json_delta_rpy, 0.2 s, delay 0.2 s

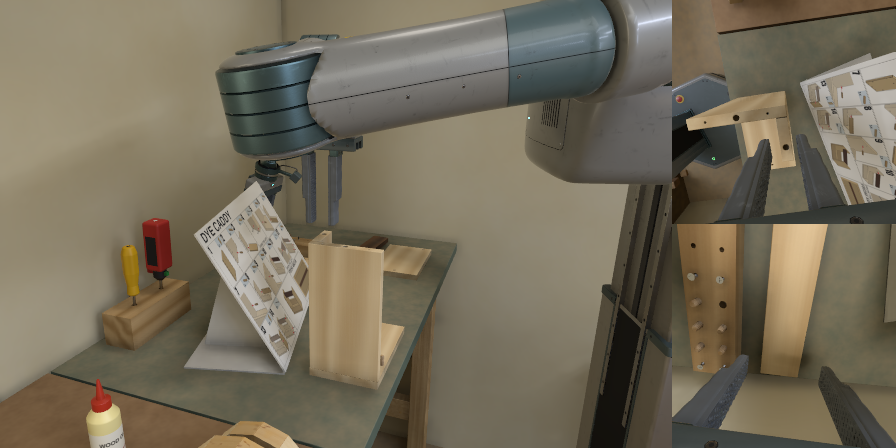R 728 -533 86, 24 -8 -97, 33 95 1, 82. L 480 -8 291, 0 0 -100, 96 -27 0, 30. Base. Camera 395 825 538, 7 -95 -30, -100 -7 0

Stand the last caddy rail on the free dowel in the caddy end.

{}
